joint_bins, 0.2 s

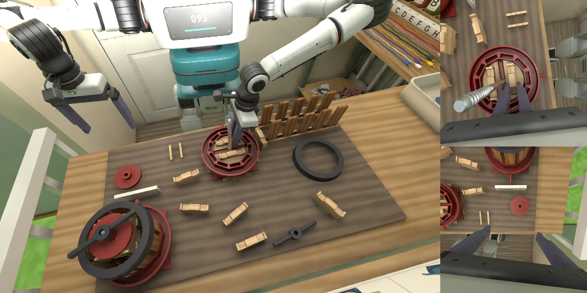R joints 119 64 -103 113 -73 97 -132, 399 -301 219, 0 0 -100, 0 -100 0, 128. L joints 109 33 -118 117 -82 56 -4, 395 76 80, 4 -20 -98, -99 -15 -1, 17. Torso joints 380. Base. Camera 797 26 664, -54 0 -84, 8 100 -5

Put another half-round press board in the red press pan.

128 128 128 128 128 128 128 255 128 128 128 128 128 128 128 64 128 128 128 128
